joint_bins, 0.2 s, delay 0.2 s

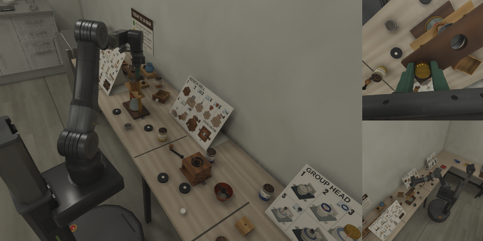R joints -39 43 58 1 78 -101, 565 334 312, -1 1 -100, 64 77 0, 27. Torso joints 530. Base. Camera -97 -709 982, 55 54 -64, 74 -67 7

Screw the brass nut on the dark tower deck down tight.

128 128 129 128 127 208 0 128 128 128 128
